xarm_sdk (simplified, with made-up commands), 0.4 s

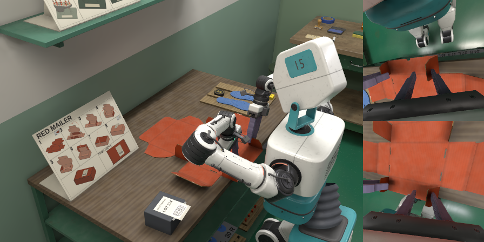R 313 -154 74, 1 32 -95, -1 -95 -32, 50. L 314 28 73, -1 -32 -95, 1 95 -32, 50. Base. Camera -224 1209 1106, 47 -69 -55, -83 -56 0
right.set_servo_cartesian([312.7, -153.9, 73.7, -161.4, -0.2, -0.6])
right.set_gripper_position(333)
left.set_servo_cartesian([313.8, 27.8, 73.3, -161.3, -0.1, 179.5])
left.set_gripper_position(333)
base.move(0.0, 0.0, 0.0)

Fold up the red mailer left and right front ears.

right.set_servo_cartesian([312.5, -121.7, 39.7, -161.0, -0.2, -0.6])
right.set_gripper_position(332)
left.set_servo_cartesian([313.5, -4.7, 39.4, -160.9, -0.1, 179.4])
left.set_gripper_position(332)
base.move(-0.1, 0.0, 0.0)
